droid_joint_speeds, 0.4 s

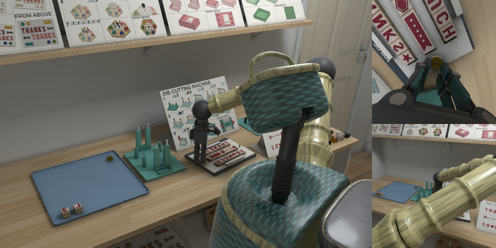R joints 149 57 17 116 -71 -63 1, 624 -432 49, 0 0 -100, -57 82 0, 25. Torso joints 527. Camera -225 672 914, 58 -68 -45, -75 -66 3

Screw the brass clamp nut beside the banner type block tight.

[-0.01, 0.00, 0.01, 0.00, 0.00, -0.02, -0.13, 0.69, 0.000]
